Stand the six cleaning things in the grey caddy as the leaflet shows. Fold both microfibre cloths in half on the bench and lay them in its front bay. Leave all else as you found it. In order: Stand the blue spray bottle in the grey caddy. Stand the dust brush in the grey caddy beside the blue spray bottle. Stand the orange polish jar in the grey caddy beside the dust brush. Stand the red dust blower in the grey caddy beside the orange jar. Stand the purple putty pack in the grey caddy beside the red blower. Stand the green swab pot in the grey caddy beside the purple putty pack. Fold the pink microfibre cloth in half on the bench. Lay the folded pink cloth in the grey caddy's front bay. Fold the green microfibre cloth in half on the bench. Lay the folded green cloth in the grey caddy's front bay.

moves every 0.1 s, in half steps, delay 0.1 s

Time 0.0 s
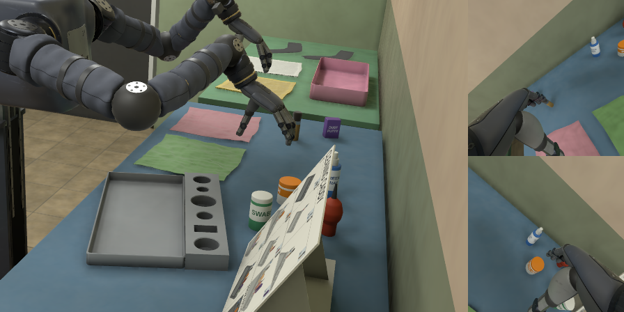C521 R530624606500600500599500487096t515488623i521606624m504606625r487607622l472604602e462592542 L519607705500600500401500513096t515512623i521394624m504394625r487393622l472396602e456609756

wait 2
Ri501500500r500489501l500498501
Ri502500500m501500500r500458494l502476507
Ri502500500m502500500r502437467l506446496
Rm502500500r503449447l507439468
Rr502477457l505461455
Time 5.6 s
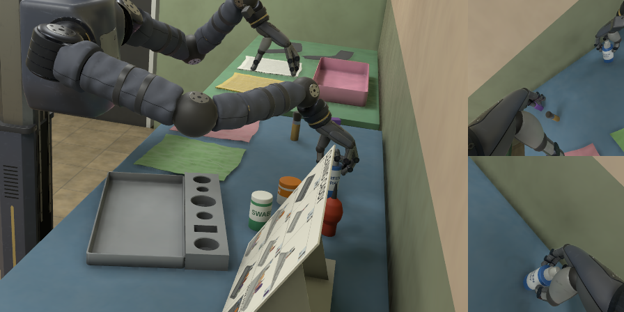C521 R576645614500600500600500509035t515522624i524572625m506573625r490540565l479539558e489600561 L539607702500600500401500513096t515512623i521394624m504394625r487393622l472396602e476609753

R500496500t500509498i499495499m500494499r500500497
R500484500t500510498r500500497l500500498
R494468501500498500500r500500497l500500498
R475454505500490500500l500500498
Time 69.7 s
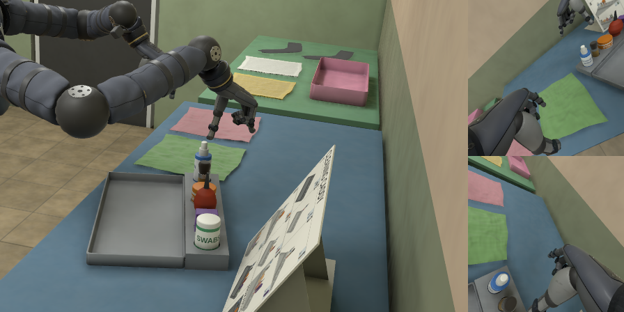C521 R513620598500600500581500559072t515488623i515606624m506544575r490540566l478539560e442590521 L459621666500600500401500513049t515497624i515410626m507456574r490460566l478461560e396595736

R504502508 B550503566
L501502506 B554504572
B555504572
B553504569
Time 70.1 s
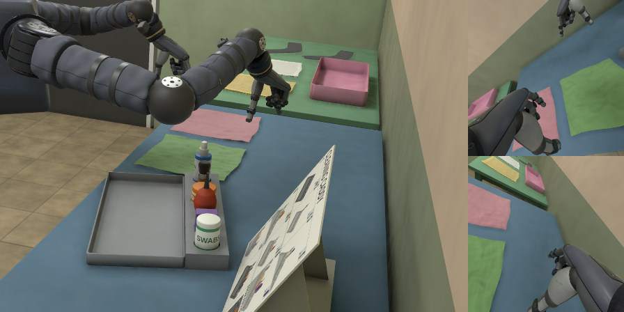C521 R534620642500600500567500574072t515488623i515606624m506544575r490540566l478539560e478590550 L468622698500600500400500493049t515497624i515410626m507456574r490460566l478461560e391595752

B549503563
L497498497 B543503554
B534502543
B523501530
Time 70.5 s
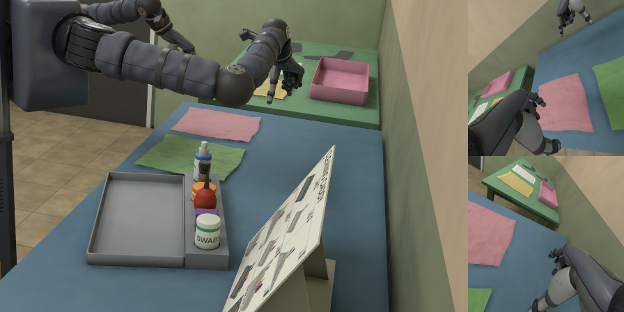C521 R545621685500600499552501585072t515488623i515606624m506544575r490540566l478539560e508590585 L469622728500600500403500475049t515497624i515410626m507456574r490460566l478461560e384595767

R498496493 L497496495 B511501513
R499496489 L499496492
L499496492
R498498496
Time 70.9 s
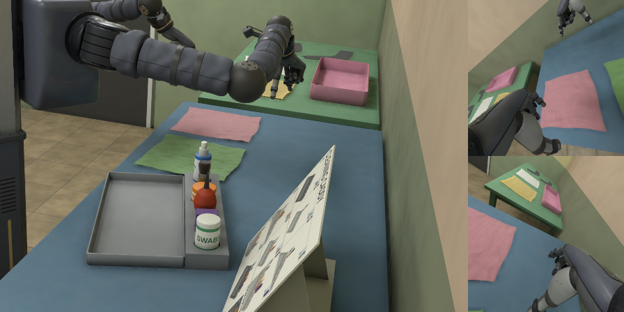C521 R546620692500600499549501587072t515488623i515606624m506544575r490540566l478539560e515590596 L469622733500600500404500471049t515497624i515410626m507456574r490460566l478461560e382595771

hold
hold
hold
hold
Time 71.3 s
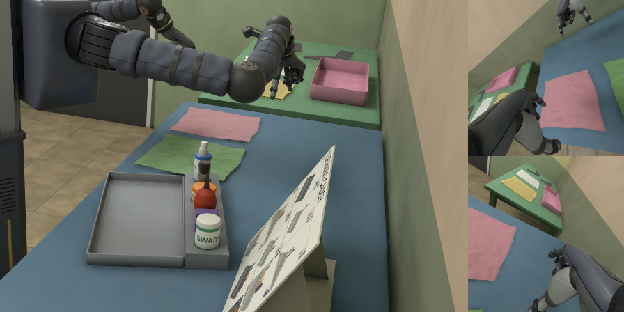C521 R546620693500600500549500587072t515488623i515606624m506544575r490540566l478539560e515590596 L469622733500600500404500471049t515497624i515410626m507456574r490460566l478461560e382595771

hold
hold
R497506510500498500500t500502500i500498500 L502506504500490500500
R490510518500496500500t500510502i500490502 L503510505498478499500
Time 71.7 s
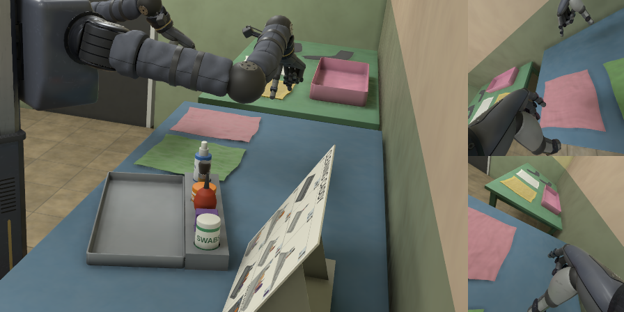C521 R546620693500600500549500587072t515488623i515606624m506544575r490540566l478539560e515590596 L469622733500600500405500470049t515497624i515410626m507456574r490460566l478461560e382595771

R486516527500492500500t500513501i500488501 L505514507498470499500
R484520536502490501500t500508501 L506516508500466500500
R482528544502490501500t500504500i500495500 L506516508500466500500
R477532551500488503500 L506516508498466499500
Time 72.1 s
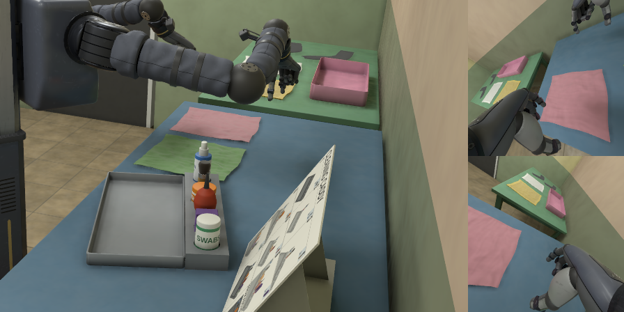C521 R543624699499600500544500590054t515500625i516593625m506544575r490540566l478539560e515592600 L470625735501600499414500449049t515497624i515410626m507456574r490460566l478461560e385597770

R474532557500486503500t500505501i500494501m500500499r500500499l501500499 L506518508498464499500
R473532558502486501500t500502500i500498500r500500501l501500500 L506518508498464499500
R473534558502486501500t500502500i500497500r499500500 L506516508500466500500
R474534557502486501500t500505500i500494500m501500498r500500498l500501499 L506516508500466500500
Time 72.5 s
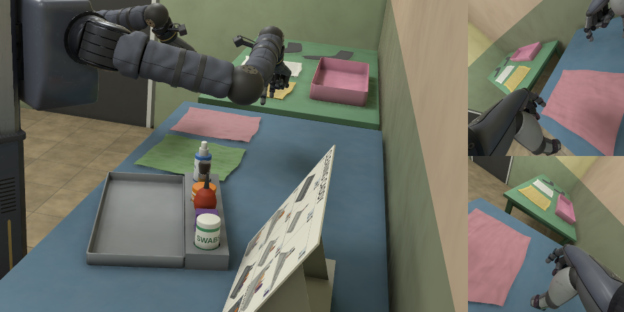C521 R537631711498600500534501594049t515503625i516589626m506544574r490540566l479539559e515596610 L472628736502600498430500429049t515497624i515410626m507456574r490460566l478461560e390600767

R473534558502484501500t500499500i499500500m500500501r500500499l500501500 L506516508498466499500e523504488
R474534557502486501500t500500499i500503500m500500501r500500501l500500501 L505518507498464499500e523504488
R475536549502488501500i500505500l500499501 L505520507500464500500e524498489
R480538540502490501500r500500501 L505524507500466500500e523490491
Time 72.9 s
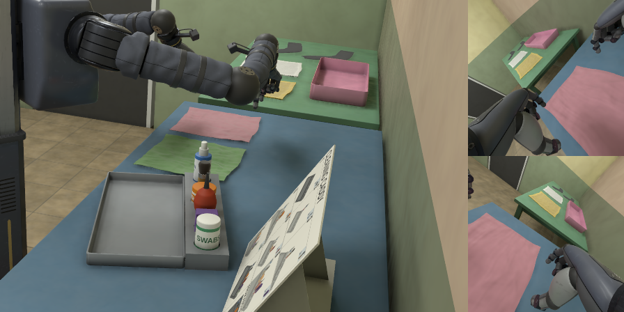C521 R532639724496600501524500597048t516504624i515589626m506544574r490540566l479539560e513599621 L473632738503600498451500413049t515497624i515410626m507456574r490460566l478461560e395601764

R486536530502492501500 L506530508501466498500e522486492
R489530522500494500500 L506540508501466498500e520492491
R494526513500496500500 L506552505498472499500e518494491
R496522507 L505556504498480499500e511500493
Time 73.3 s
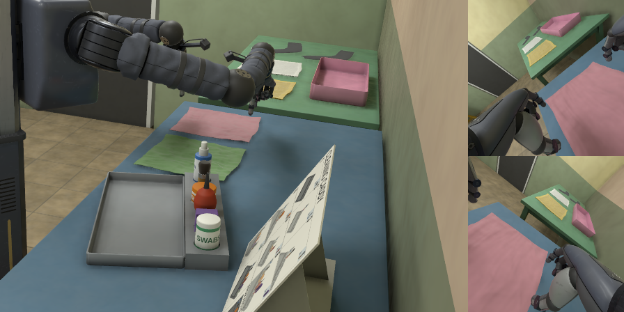C521 R528646730495600500518500598048t515504624i515590626m506544574r490540566l478539560e511603628 L475640740504600499474500403049t515497624i515410626m507456574r490460566l478461560e400599762

R499516502 L500546503500488500500
R499508502 L500532500
R500506500 L500518500
R500506500 L500510500
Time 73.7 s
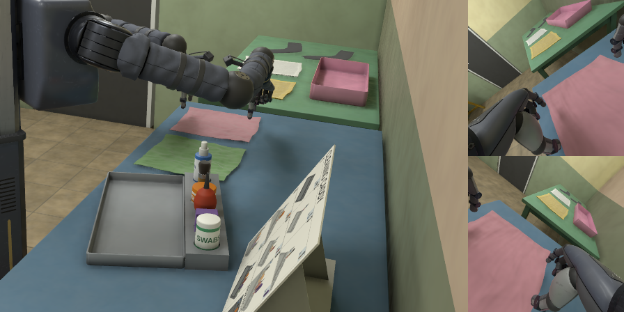C521 R528649730495600501518500598048t515504624i515590626m506544574r490540566l478539560e510604629 L475649740504600499482500402049t515497624i515410626m507456574r490460566l478461560e401601761

L500506500
R498502499 L498504499
hold
hold
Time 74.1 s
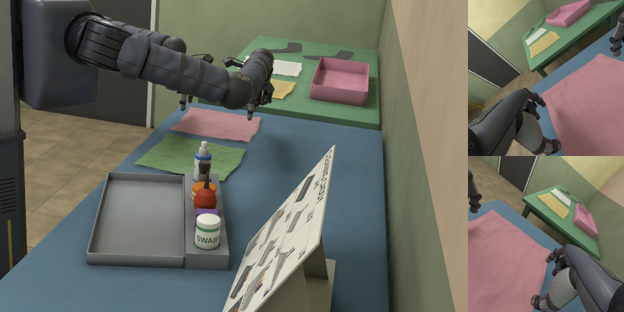C521 R528650730495600501518500598048t515504624i515590626m506544574r490540566l478539560e510605629 L475650740505600499482500402049t515497624i515410626m507456574r490460566l478461560e401602761

hold
R503510497t500498501i500502500 L503510497t500502500i500498500
R505520494 L505520494
R508532491 L508532491
R508536491 L508538491
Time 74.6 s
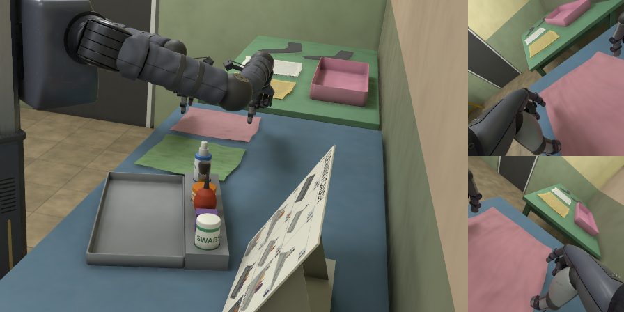C521 R529653730495600501518500598051t515502625i515592626m506544574r490540566l478539560e510606628 L476653739504600499482500402051t515498624i515408626m507456574r490460566l478461560e402603760

R504536493 L504536493
R501530496e498508499 L500528497
R500522500e500502500 L500522500
R500516500 L500516500e500500500
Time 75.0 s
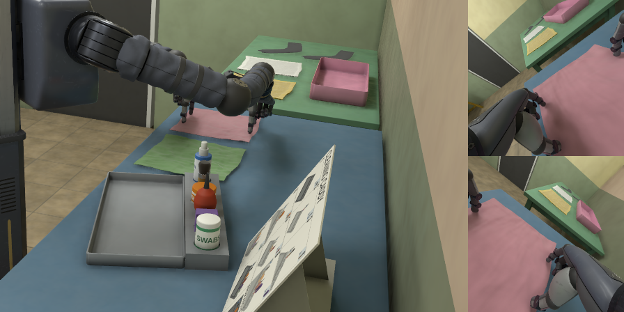C521 R530661728495600501518500598051t515502625i515592626m506544574r490540566l478539560e509609627 L476660738504600499482500402051t515498624i515408626m507456574r490460566l478461560e402607758

hold
R500508500t500505500i500496500m500500499r500500499l500501499 L500508500
Rt500509501i500491501m500500497r500500497l501500497 Li501500500
Rt500512500i500489500
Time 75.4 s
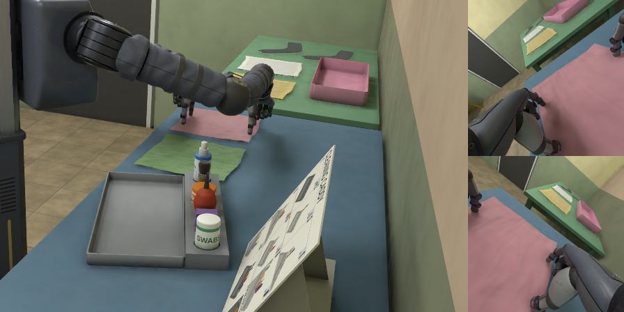C521 R530661728495600501518500598051t515501625i515591626m506544574r490540566l478539559e509609627 L477661738505600499482500402051t515498624i514408625m507456574r490460566l478461560e402607758

Ri500489500m500500497r500500497l501501497 Lt501496500i501504500
R502506501t501511500m500500497r500500497l501501497 L500504500t500495500i500505500
R502504501t501513499i501491499m500500497r500500497 Lt500494500
Rt501513499i501490499m500500497r500500497l500500498 L502502501t500494500i500506500
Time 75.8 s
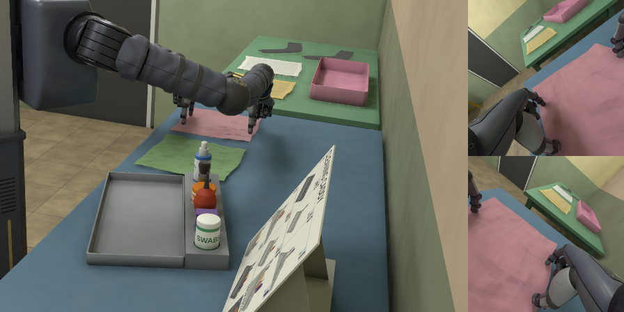C521 R530661728495600501518500598040t515507625i515582626m506544570r490540562l479540555e509609627 L477661738505600499482500402049t515497624i515409625m507456574r490460566l478461560e402607758

Rt501513499i501490499m500500497r500500497l500500498 Lt500494500
Rt500513499i500491499m500500497l500500498 Lt501494500i501506500
R500502500t500513499i500492499m500500497r500501498l500501498 L499502502t500494500i500506500
Rt500512499i500493499m501500497r500501498 Li500506500
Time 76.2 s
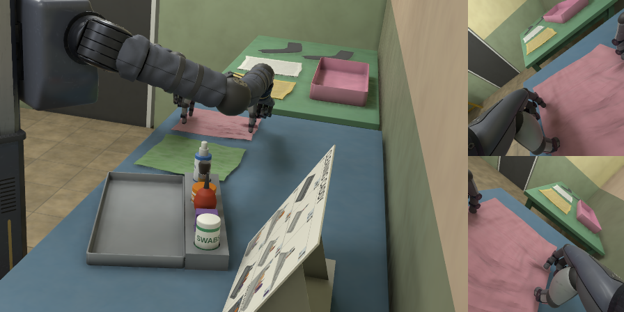C521 R530661728495600501518500598023t516519624i516570624m506544566r490540559l479540553e509608627 L477661738505600499482500402043t515493624i515413625m507456574r490460566l478461560e403607758

Rt500510499i500493499m500501498l500501499 Lt500495500i500506500
Rt500509498i500494499m500501498r500501499l500501499 Lt500495500i500506500
Rt500508498i500494499 Lt500495500i500506500
Rt500506499i500495499r499501499 Li500506500
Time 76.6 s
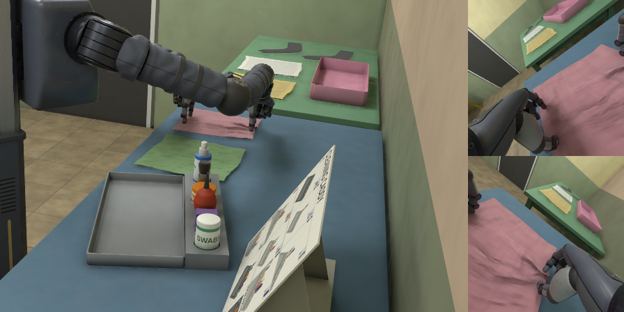C521 R530661728495600501518500598008t516530623i516562623m506545563r490541557l478541551e509609627 L477661738505600499482500402038t515490624i515417625m507456574r490460566l478461560e403607758

Rt500505500i501496500r499501499 Lt500496500
Rt500504500i501496500 Lt500496500i500505500
Rt500505499i500495499r500501499 Lt500496500i500505500
Rt500505499i500495499 Lt500496500i501505500
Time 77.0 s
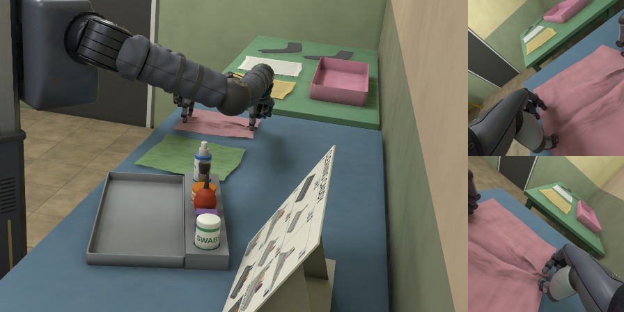C521 R530661728495600501518500598002t516535622i517558623m506545562r490542556l478542551e509609627 L477661738505600499482500402034t515487624i514420625m507456574r490460566l478461560e402607758

Rt500505499i500495499 Lt500496500i501505500
Lt500495500
Rt500503500 Li500505500
Rt500503500i501495499 Lt500495500
L500502500t500499500i500499500
Rt500504499i501494499 Lt500496500i501505500m500500499r500500499l500500499
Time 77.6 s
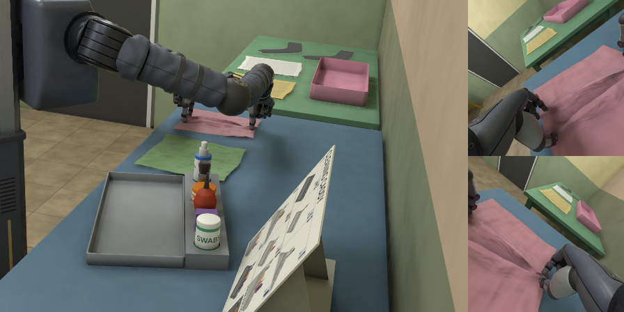C521 R530661728495600501518500598000t516539622i516556624m506545562r490543556l478542551e509609627 L477661738505600499482500402029t515483624i515423625m507456574r490460566l478461560e402607758

Ri501494498 Lt500492499i501509499m500500497r500500497l501499498
Rt501505499i501493498 Lt501488498i502513498l501500497
Lt500489498i501512498m500500497r500500497l501499497
Rt500506498 Lt501491499i501509499m500500497r500500497
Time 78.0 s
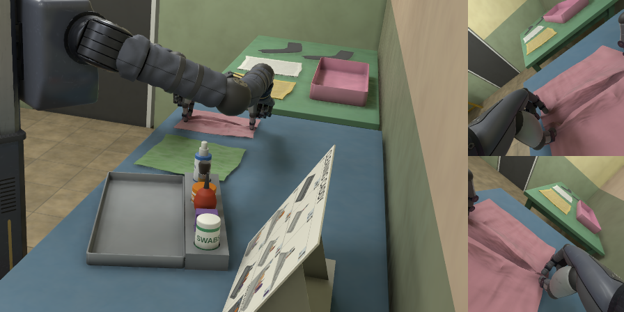C521 R530661728495600501518500598000t516539623i517555624m506545562r490543556l478542551e509609627 L477661738505600499482500402016t516475623i516432624m507456572r490460564l479461557e403607758

Ri501493498 Lt500493499i500506499m500500497r500500497l501500498
Lt500494499i500505499m500500497r500500497l500500498
Lt500495499i500505499m500500497r500500497l500500498
Rt500507498i501492497 Lt500496499i500504499m500500497l500500498
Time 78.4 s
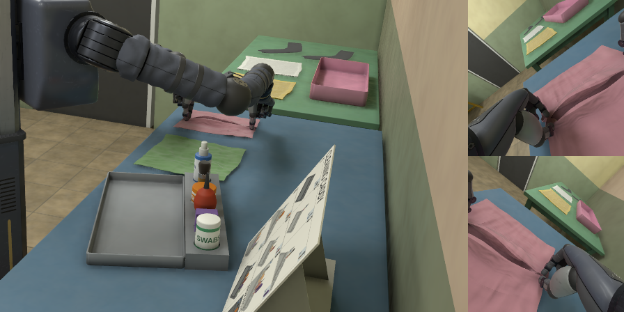C521 R530661728495600501518500598000t516539623i517555624m506545562r490543556l478542551e509608627 L477661738505600499482500402004t516467622i516440623m507456568r490460560l479460555e403607758

Lt500497500i500504500m500500497r500499497l500499498
Lt500497500i501504500m500500497l500499498
Lt500497500m500499498
Lt500496499i501504499r499499499l500499499
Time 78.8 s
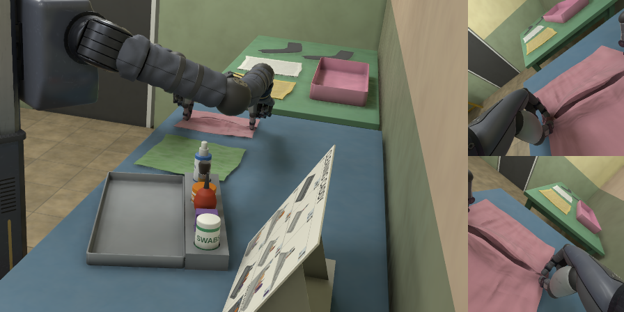C521 R530661728495600501518500598000t516539623i516555624m506545562r490543556l478542551e509608627 L477661738505600499482500402000t516463622i517443623m507456564r490459557l479459552e402607758

Li500504499m500499499l500499499
Lt500497499i500504499r500499499
Lt500497500r500498499
hold
Lt500496499i501504499
Lt500496499i501505499
hold
R500500500 L500498500t500495499
R500492500 L500490500i501506498
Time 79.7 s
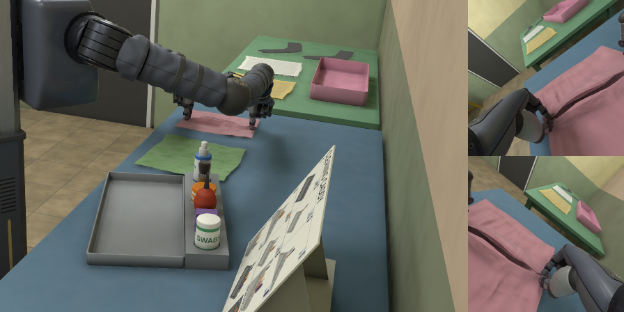C521 R530661728495600501518500598000t515539623i516555624m506545562r490543556l478542551e509608627 L477661738505600499482500402000t516461622i517446624m507455563r490457556l478458551e403607758

R502478501 L500476503
R504462508 L501462508t500494498
R503452515 L501454514
R503458515 L500460516
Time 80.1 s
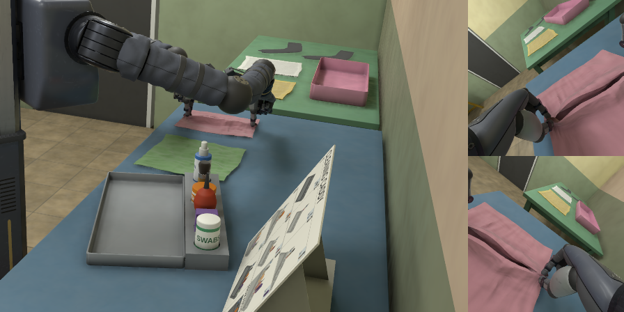C521 R530656729495600501518500598000t516539623i516555624m506545562r490543556l478542551e510607628 L477656739505600499482500402000t516461623i517445624m507455563r490457556l478458551e402605759

R503470513500500497500 L501472514
R502484507 L501484508
R501488506 L501488506502500501500
R500492503
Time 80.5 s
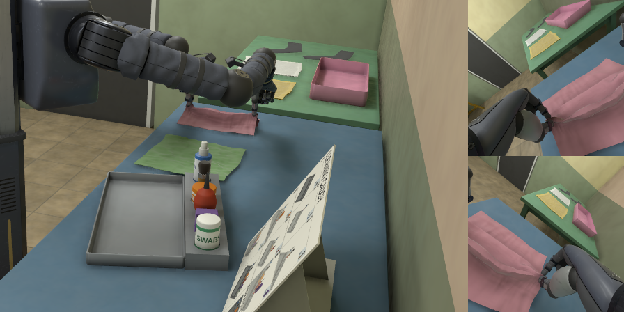C521 R531650732497600500518500598000t516539623i516555624m506545562r490543556l478542551e510604630 L477650742505600499482500402000t516461623i517445624m507455563r490457556l478458551e402601760

L502496501
R500500500
hold
R500500500
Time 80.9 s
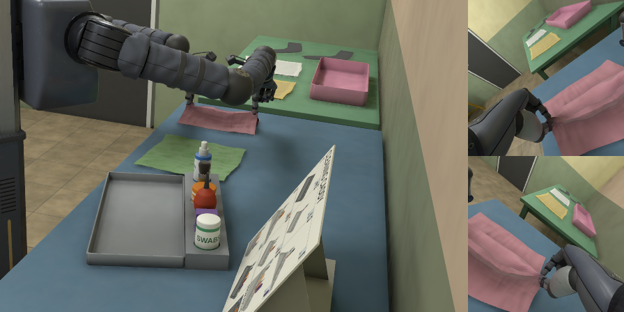C521 R531649732497600501518500598000t516539623i516555624m506545562r490543556l478542551e510603631 L477649742504600499481500402000t516461623i517445624m507455563r490457556l478458551e402601760

hold
R500496500 L499498502
R501486506 L499486504
R503470513 L501470511e499478507
R504448521 L504448521e500464510
